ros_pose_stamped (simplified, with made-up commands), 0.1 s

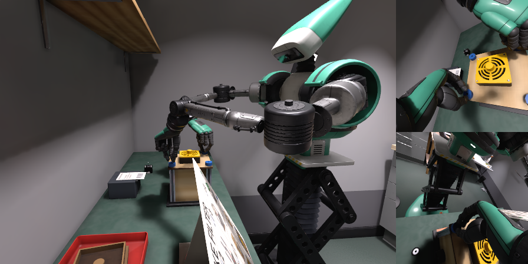R 377 -108 185, -2 -2 -100, -78 63 1, 6, tips 14 34 124, 23 55 124, 6 56 124, -10 40 66, -21 39 60. L 517 32 194, -1 1 -100, -55 84 1, 9, tips 15 -35 124, 24 -59 125, 6 -59 125, -10 -40 66, -22 -39 59. Base. Camera 479 788 450, -8 -98 -21, -100 8 0
right_pose: {position: {x: 0.3768, y: -0.1076, z: 0.1853}, orientation: {x: 0.430, y: -0.903, z: 0.002, w: 0.014}}
right_gripper: {position: 0.0065}
right_thumb: {thumb_x: 0.0144, thumb_y: 0.0340, thumb_z: 0.1244}
right_index: {index_x: 0.0231, index_y: 0.0553, index_z: 0.1238}
right_middle: {middle_x: 0.0062, middle_y: 0.0556, middle_z: 0.1239}
right_ring: {ring_x: -0.0097, ring_y: 0.0404, ring_z: 0.0661}
right_little: {little_x: -0.0213, little_y: 0.0387, little_z: 0.0599}
left_pose: {position: {x: 0.5171, y: 0.0321, z: 0.1937}, orientation: {x: 0.285, y: -0.958, z: -0.005, w: 0.004}}
left_gripper: {position: 0.0085}
left_thumb: {thumb_x: 0.0149, thumb_y: -0.0352, thumb_z: 0.1244}
left_index: {index_x: 0.0236, index_y: -0.0585, index_z: 0.1253}
left_middle: {middle_x: 0.0059, middle_y: -0.0589, middle_z: 0.1250}
left_ring: {ring_x: -0.0096, ring_y: -0.0401, ring_z: 0.0662}
left_little: {little_x: -0.0215, little_y: -0.0391, little_z: 0.0594}
base: {forward: 0.0000, left: 0.0000, turn_left: 0.000}

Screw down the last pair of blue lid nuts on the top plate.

right_pose: {position: {x: 0.3773, y: -0.1084, z: 0.1732}, orientation: {x: 0.207, y: -0.978, z: 0.006, w: 0.009}}
right_gripper: {position: 0.0096}
right_thumb: {thumb_x: 0.0154, thumb_y: 0.0357, thumb_z: 0.1241}
right_index: {index_x: 0.0242, index_y: 0.0613, index_z: 0.1260}
right_middle: {middle_x: 0.0063, middle_y: 0.0593, middle_z: 0.1259}
right_ring: {ring_x: -0.0095, ring_y: 0.0401, ring_z: 0.0657}
right_little: {little_x: -0.0211, little_y: 0.0388, little_z: 0.0600}
left_pose: {position: {x: 0.5179, y: 0.0304, z: 0.1927}, orientation: {x: 0.498, y: -0.867, z: 0.000, w: 0.007}}
left_gripper: {position: 0.0082}
left_thumb: {thumb_x: 0.0149, thumb_y: -0.0350, thumb_z: 0.1243}
left_index: {index_x: 0.0236, index_y: -0.0581, index_z: 0.1252}
left_ring: {ring_x: -0.0097, ring_y: -0.0402, ring_z: 0.0667}
left_little: {little_x: -0.0214, little_y: -0.0392, little_z: 0.0594}
base: {forward: -0.0002, left: 0.0001, turn_left: 0.000}
